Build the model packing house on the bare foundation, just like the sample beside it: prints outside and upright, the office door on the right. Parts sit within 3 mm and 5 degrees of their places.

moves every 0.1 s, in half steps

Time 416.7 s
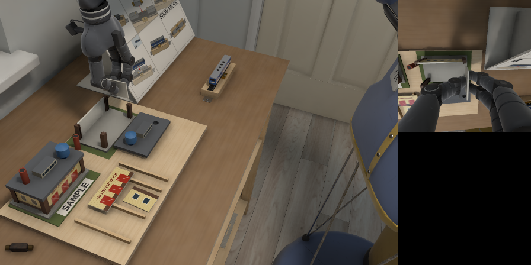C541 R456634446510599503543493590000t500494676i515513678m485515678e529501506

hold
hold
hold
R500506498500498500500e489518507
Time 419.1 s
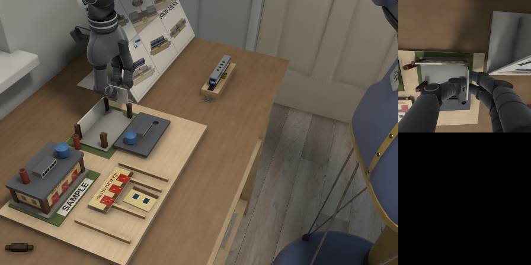C541 R456638445503600506540494592000t500495676i515514678m485515677e524512515

R502500496
hold
hold
R502504498
R502514498498498502500
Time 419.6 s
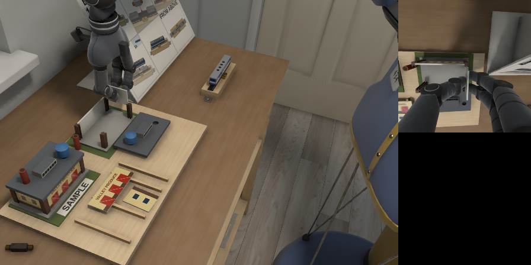C541 R456639445502600506540494591000t500495676i515514678m485515677e524512516

R502522498
R502526498
R502528496
R502528496
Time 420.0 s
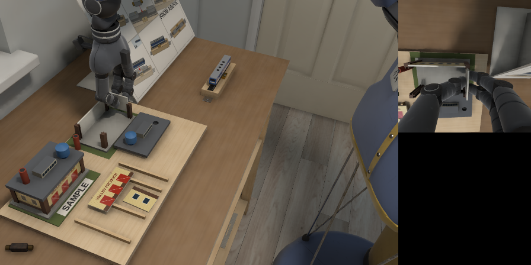C541 R456645445501600505540495592000t500495676i515514678m485515677e522515517

R502520496
R502512496
R502504496
Rt500516491i500484493
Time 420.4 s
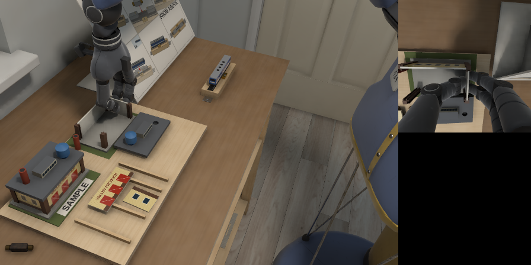C541 R456648445501600505540495592000t500495676i515514678m485515677e521517517

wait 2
Rt500508496i500492497m500493497
Rt500500501i500499500m500499500
R502496498t500498500i500501500m500501500
R502492498t500497500i500502500m500502500
R502480496t500496499i500503499m500503499
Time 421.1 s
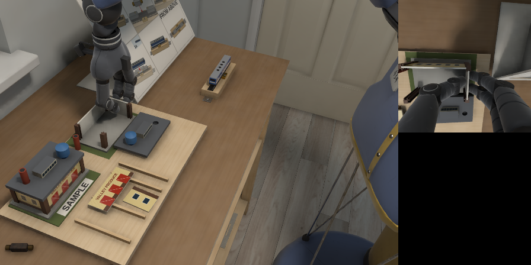C541 R456647445501600505540495592003t500492676i515516678m485517678e521517517

R502464494500502500500t500488500i500508500m500508500
R503444486500508500500t500483500i500514499m500515500e513474489
R504432474500518500500i500511500m500512501
R506436448500536500500t500491500i500504500m500505500
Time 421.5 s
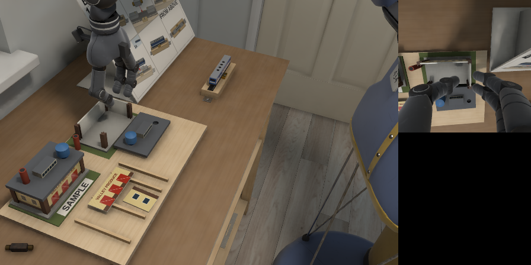C541 R457636441501600505548495587031t500476676i515528678m485530678e524512515

R510448425498556500500i500498500m500497500
R511470403498570500500m500495500
R514486391498578502500
R513496385498582502500e462532445
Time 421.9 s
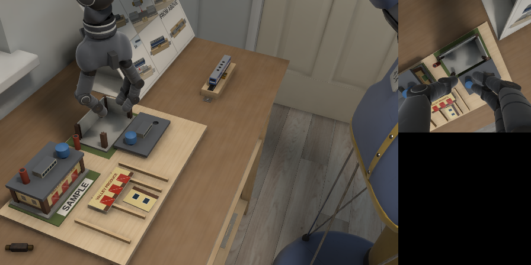C541 R459630421502600502586498551029t500474676i515525678m485526678e520514507

R515496385498584504500e464530441
R517498383498584504500e465532437
R515498385498582504500e467530431
R512504393498578502500e480510420
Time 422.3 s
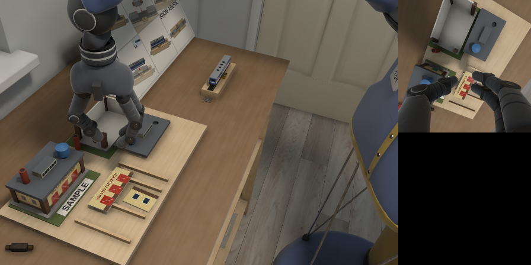C541 R462630397500600499600500493029t500474676i515525678m485525678e513519493

R511512405500568502500e486508425
R509524434500548502500e484520449
R507532464500526502500e482532477
R503530486498512502500e484528495
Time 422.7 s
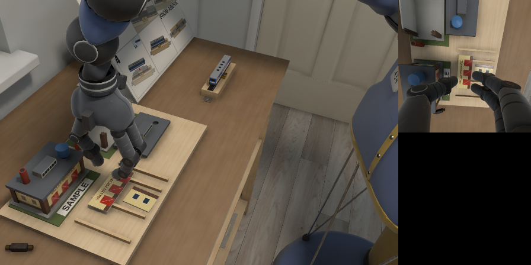C541 R463636385499600500593501463029t500474676i515525678m485525678e510522481

R502522494
R502512498
R502508498
R502504498
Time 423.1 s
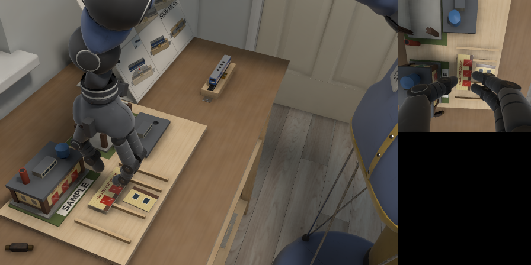C541 R463639384499600499593501463029t500474676i515525678m485525678e509524481

hold
hold
hold
R502510498502500500500
R502524496
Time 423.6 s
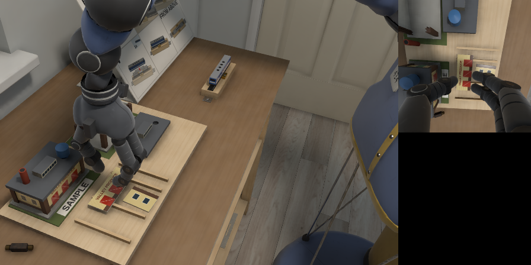C541 R463640384499600499593501463029t500474676i515525678m485525678e508525481

R502538496
R502540498
R502534498502500502500
R502522498
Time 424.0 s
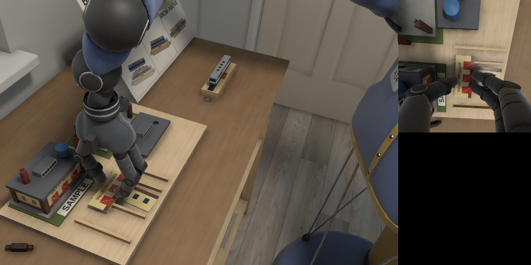C541 R463648384499600500593501463029t500474676i515525678m485525678e506530480

R502510498
hold
hold
Rt500504500i500496500m500495500
hold
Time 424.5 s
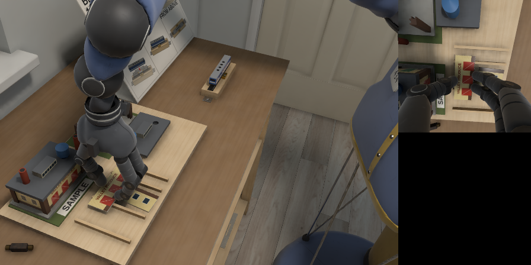C541 R463650384498600500593502463028t500474676i515525678m485525678e506531480

hold
Rt500504500i500495500m500494499
Rt500504500i500495500m500494499
hold
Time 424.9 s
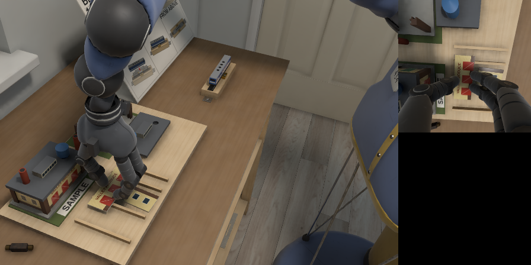C541 R463649384498600500593502463021t500478676i515521678m485521678e506531480

Rt500499500i500495500m500495500
Ri500499500m500495500
Rm500495500
Rm500494500
hold
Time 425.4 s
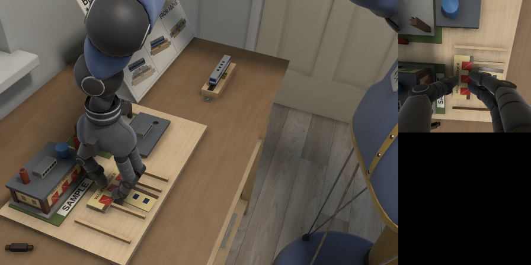C541 R463649384498600500593502463021t500475677i515519678m485518679e506531480

Rm500494500
Rt500501500m500493499
Rm500493499
Rm500492499
hold
Rm500492499
Rm500492499
Rm500495499
Rt500506498i500497499m500494498
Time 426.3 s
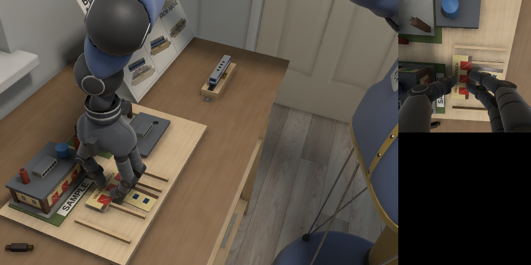C541 R463649384498600500593501463022t500473678i515519678m485514680e506531480

Rt500509497i500495499m500492497
Rt500511496i500494498m500491496
hold
hold
hold
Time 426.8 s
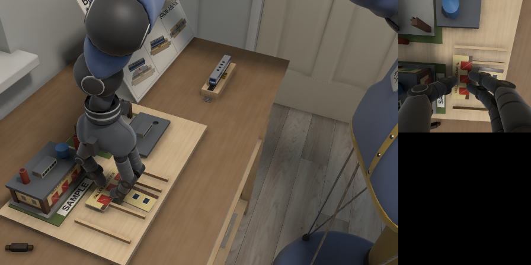C541 R463649384498600500593502463020t500474677i515517678m485515679e506531480

R502490498
R502476498
R502470498
R504472498
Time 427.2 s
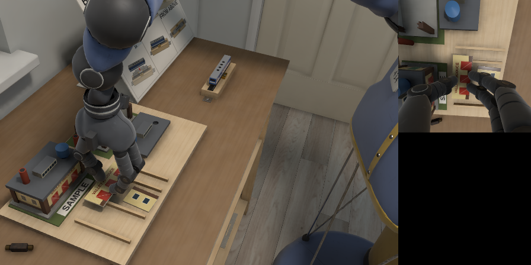C541 R463645384498600500593502463020t500474677i515517678m485515679e507529480

R504480498
R502488498
R500494498
R500494498
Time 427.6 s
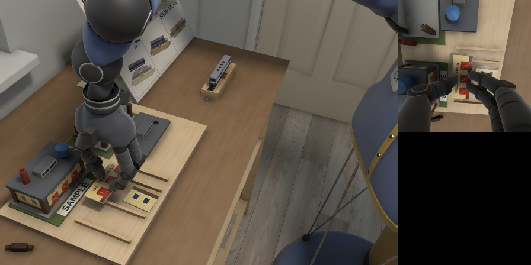C541 R463643384498600500593502463020t500474677i515517678m485515679e507527480

hold
hold
hold
R509498487
R520498469e498502478
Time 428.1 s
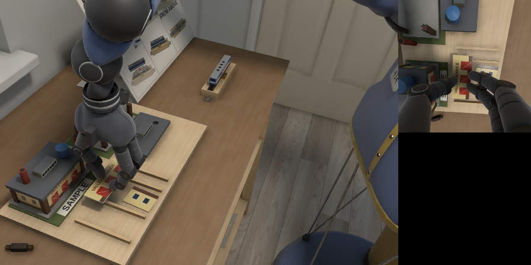C541 R464643383498600500593502463020t500474677i515517678m485515679e507527480

R532498448500500500500e499500462
R541498433e498502452
R546498427e496506448
R545498429498498498500e496508450
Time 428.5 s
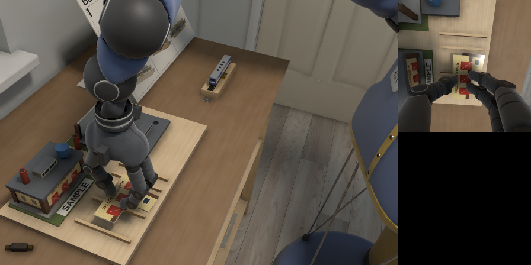C541 R471643371498600500593502463020t500474677i515517678m485515679e507527470

R536498445
R525500460
R514504477
R509508487
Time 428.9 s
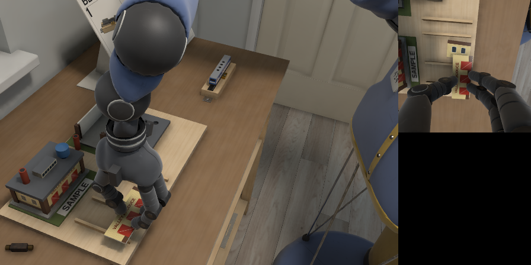C541 R477643362499600499593500463020t500474677i515517678m485515679e507527464

R504508494
R504506496
R502504498
hold
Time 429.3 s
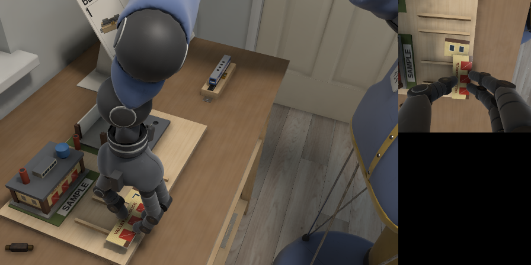C541 R477645361499600499593500463020t500474677i515517678m485515679e506529463

hold
hold
R502506500
R502514500
R502516500
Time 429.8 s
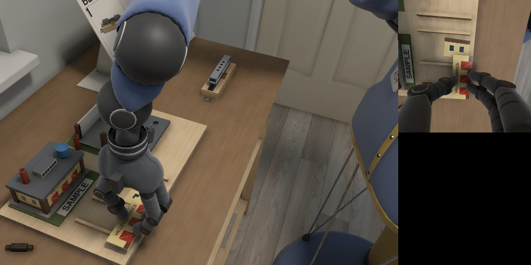C541 R477647361499600499593500463020t500474677i515517678m485515679e506530463

R502510498
R504506498
R502504500
R502502500
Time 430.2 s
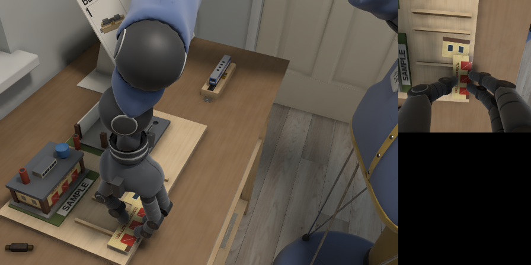C541 R477649362499600499593500463020t500474677i515517678m485515679e505531463

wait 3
Rt500509497i500497499m500493497
Rt500504498i500502499m500501498
R500496498t500498499i500508500m500510499
Rt500496500i500510500m500513499
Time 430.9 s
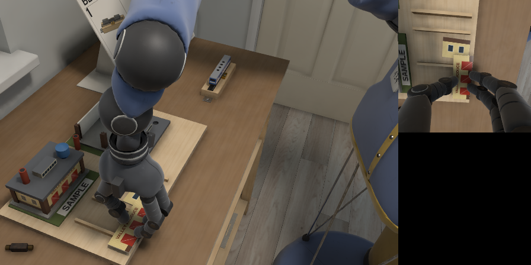C541 R477649362499600499593500463021t500475676i515520677m485517678e505531463

R502494498i500509501m500513500
Rm500507500
R498496500498502496500i500502500m500502500
R494498502495502490500
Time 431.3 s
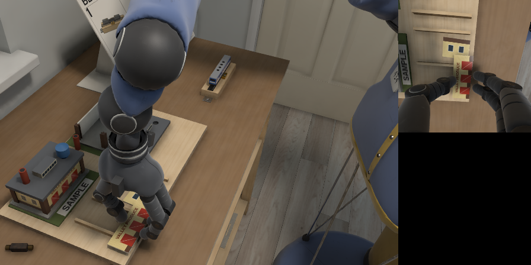C541 R477649362500600499593499463035t500471677i515528678m485529678e505531464

R490500503493502487500
R490500505495500488500
R492498503495500486500
R494498502495500486500
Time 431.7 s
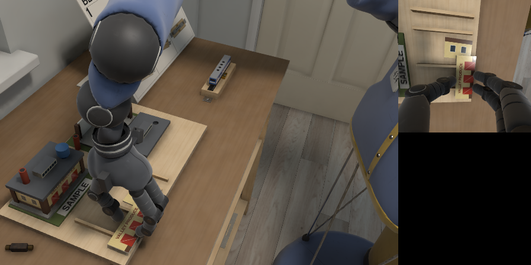C541 R475649363509599495592490463035t500471677i515528678m485528678e504535467

R494502502495502488500
R498506500495500490500
R502504498
R506502496502500502500
